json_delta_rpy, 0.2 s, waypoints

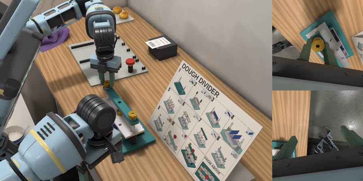R 468 -363 1058, 0 0 -100, -64 -77 0, 110. L 433 137 985, 0 0 -100, 95 -30 0, 29. Base. Camera 577 -953 1789, -2 79 -61, 100 2 -1

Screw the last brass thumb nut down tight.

{"right": {"position": {"x": 0.1, "y": 0.0, "z": 0.2}}, "left": {"position": {"x": 0.0, "y": 0.0, "z": -0.5}, "rotation": {"roll": 0.0, "pitch": 0.0, "yaw": -16.0}, "grip": 0.00}, "base": {"forward": 0.1, "left": 0.0, "turn_left": 0.0}}
